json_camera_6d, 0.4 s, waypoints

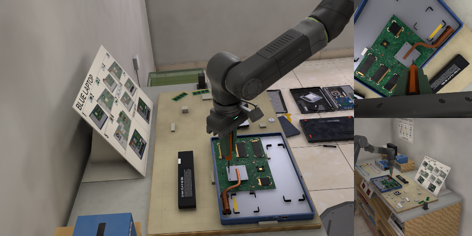R 135 80 936, 10 83 55, -70 45 -55, 17. Base. Camera 724, -10 -83 -55
{"arm": {"position": [0.135, 0.080, 0.936], "rotation": [0.707, 0.333, -0.624, -0.701, 0.450, -0.554], "gripper": 0.017}, "base": [0.000, 0.000, 0.000]}

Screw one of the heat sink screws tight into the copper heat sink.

{"arm": {"position": [0.135, 0.082, 0.938], "rotation": [-0.011, 0.554, -0.832, -0.995, 0.079, 0.065], "gripper": 0.000}, "base": [0.000, 0.000, 0.000]}
